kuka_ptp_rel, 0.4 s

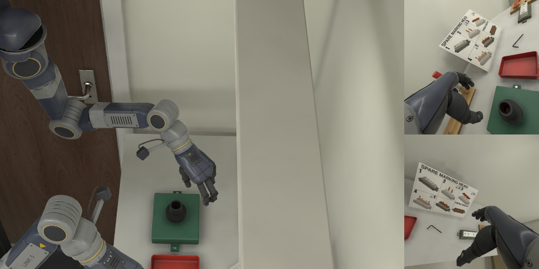R joints 17 64 -28 93 24 -112 22, 566 -174 402, 0 0 -100, 100 0 0, 96, tips 15 -12 123, 21 106 124, 4 106 125, -13 107 122, -28 104 102. L joints 42 17 -32 95 30 -69 -31, 533 246 143, 15 -1 -99, -92 37 -14, 64, tips 15 -7 125, 24 -87 126, 6 -87 125, -10 -40 66, -22 -39 60. Torso joints 734. Base. Camera 918 -650 1664, -24 56 -79, 91 42 2

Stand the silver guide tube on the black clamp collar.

R: PTP_REL {A1 0.03, A2 -0.17, A3 -0.06, A4 0.07, A5 -0.06, A6 0.10, A7 0.00}
L: PTP_REL {A1 -2.71, A2 3.91, A3 -0.15, A4 -1.98, A5 -9.95, A6 6.64, A7 18.00}
L: GRIP(64.1)
SET_torso({t1 1.0})
